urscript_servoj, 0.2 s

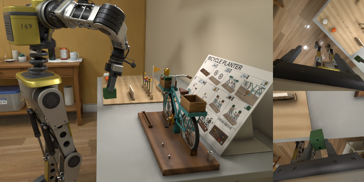R joints 43 86 -74 133 80 -74 67, 216 -301 104, -23 10 -97, -36 -93 -1, 41. L joints 122 53 -96 117 116 -98 65, 354 197 381, 0 0 -100, 0 -100 0, 110. Torso joints 484. Base. Camera -334 -1144 404, 62 73 -30, 76 -65 1
servoj([0.7446, 1.5033, -1.2877, 2.3202, 1.4047, -1.2993, 1.1698]) # right
rq_move(160) # right
servoj([2.1289, 0.9180, -1.6834, 2.0375, 2.0234, -1.7144, 1.1349]) # left
rq_move(0) # left
set_torso([0.484])
set_base([0.000, 0.000, 0.0000])

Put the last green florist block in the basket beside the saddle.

servoj([0.7321, 1.6941, -1.2819, 2.3456, 1.4639, -1.2756, 0.8858]) # right
rq_move(184) # right
set_base([0.000, 0.000, -0.0003])
